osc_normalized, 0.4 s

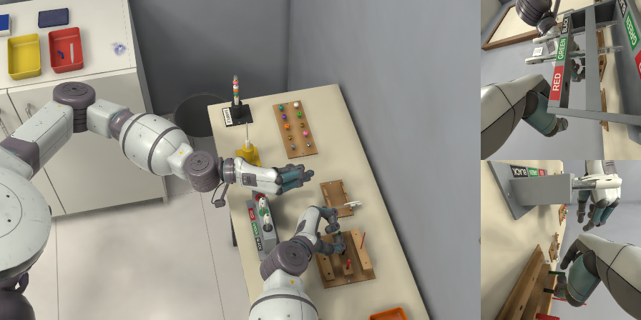R 871 -23 856, 81 -11 -57, 20 97 10, 4, tips 24 41 133, 27 76 136, 8 55 93. L 837 145 912, 97 11 -23, -22 84 -50, 6, tips 21 -39 153, 24 -77 155, 9 -54 93. Base. Camera 416 -693 2241, 17 56 -81, 94 -34 -3

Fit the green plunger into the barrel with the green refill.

[0.000, 0.000, 0.000, 0.000, 0.000, 0.000, 1.00, 0.001, 0.030, 0.000, 0.008, -0.043, 0.001, 0.000, 0.000, 0.000, 0.000, 0.000, 0.000, 0.000, 0.000, 0.000, 0.89, 0.000, 0.000, 0.000, 0.000, 0.000, 0.000, 0.000, 0.000, 0.000, 0.000, 0.000, 0.000]
